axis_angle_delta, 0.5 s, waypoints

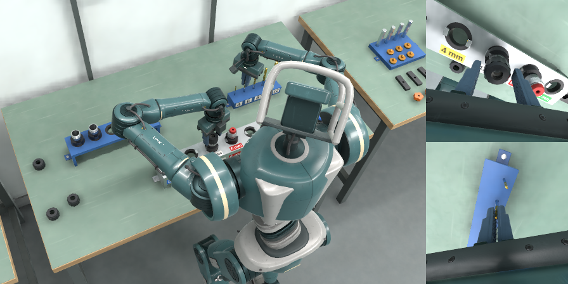R 561 -207 892, 0 -1 -100, 86 50 0, 4. L 349 47 938, 0 -1 -100, 29 -96 1, 52. Base. Camera -480 543 2307, 49 -29 -82, -44 -90 6

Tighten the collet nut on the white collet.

right position: 0.0 -0.1 -0.2; rotation: 0.96 -0.11 -0.26 0.4; gripper: 0.0
left position: 0.0 0.0 0.0; rotation: 0.01 0.01 1.00 57.3
base: 0.0 0.0 0.0
